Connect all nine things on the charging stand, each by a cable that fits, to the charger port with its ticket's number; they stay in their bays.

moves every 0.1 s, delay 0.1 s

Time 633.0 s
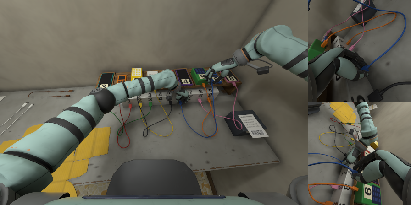C554 R565582339500600501402500520008t512528604i521547606m505549605e622546274 L538623340501600500400501490010t514474605i523451605m506450605e452574304 E500548

L494500505t503462479i493517492
L496500505
L498500505
L498500504
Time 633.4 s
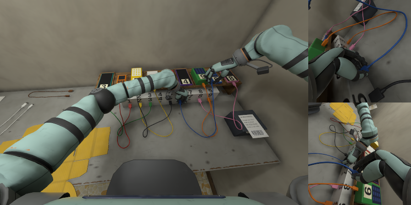C554 R565582339500600501402500520008t512528604i521547606m505549605e622546274 L538623341501600500400501490010t514474605i526452604m506450605e452574304 E500548

L498500504
hold
hold
L497499502t503462479i490518491
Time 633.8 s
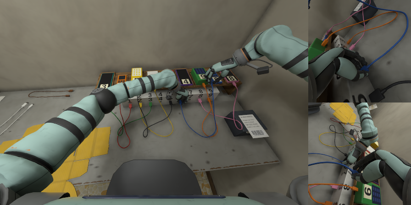C554 R565582339500600501402500520008t512528604i521547606m505549605e623546274 L538624341501600500401501490010t514474605i526452605m506450605e453573303 E500548

L497499500
L498499499
Rm500493496 L498499498i492520490
L498499498
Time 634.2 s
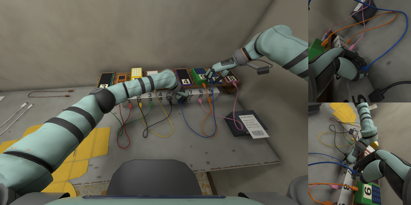C554 R565582338500600501402500520008t512528604i521547606m505549605e623546273 L538623340500600500401500490010t514474605i523451605m506450605e452573303 E500548

hold
hold
hold
Lt504470486i497516493m498515492
L498499499t501489497i499506498m499506498
